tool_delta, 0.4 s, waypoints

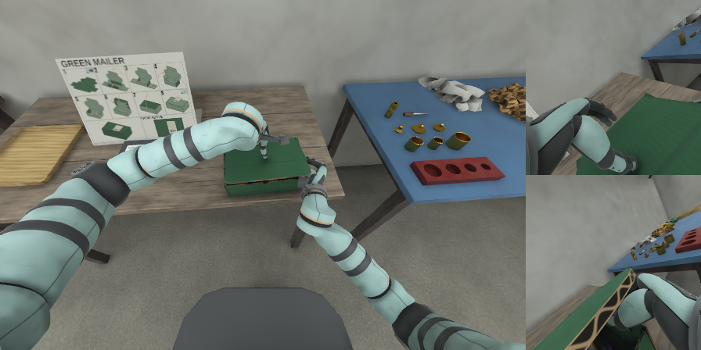R 123 454 378, -48 25 84, 87 0 49, 2, tips 13 30 104, 18 45 106, 4 45 105. L 7 400 393, 21 97 9, -1 9 -100, 59, tips 12 -2 104, 18 -73 105, 3 -73 105. Base. Head 0 46. Camera 1343, 0 81 58, 100 0 0

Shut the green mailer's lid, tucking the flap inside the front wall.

R501500499501500500505t500497500i500503500m500503500 L500500503501500500496t500497500i500499500m500500500 B500500500
